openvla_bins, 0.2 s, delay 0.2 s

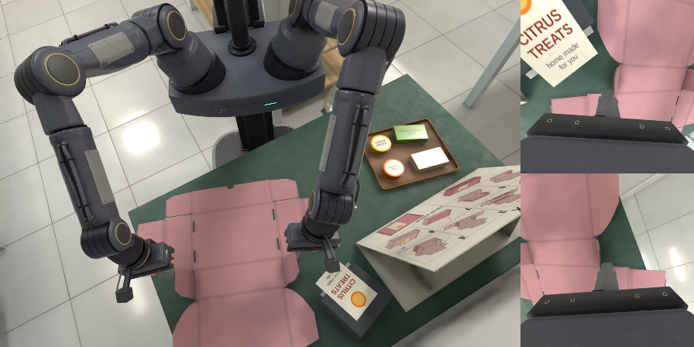R -216 243 824, 35 54 77, -93 29 22, 0. L 98 197 820, -16 61 78, -98 -1 -20, 0. Base. Camera 886, -8 -48 -87

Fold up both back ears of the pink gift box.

145 126 129 128 127 128 0 111 131 129 128 129 127 0 128 128 128
